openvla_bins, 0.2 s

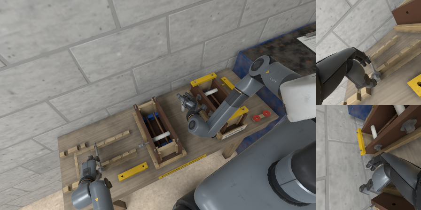R 135 -49 941, -60 -69 41, 60 -5 80, 61, tips 17 8 124, 27 85 125, 6 86 125, -13 41 66. L -299 314 869, 0 35 94, 37 87 -33, 55, tips 17 -11 124, 27 -82 125, 6 -82 124, -13 -40 67. Base. Camera 931, -10 -57 -82

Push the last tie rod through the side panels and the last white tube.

136 136 136 139 157 104 163 128 128 128 128 128 128 128 128 128 128 128 128 128 128 128 128 128 128 145 128 128 128 128 128 128 128 128 128 128 128 128 128 128 128
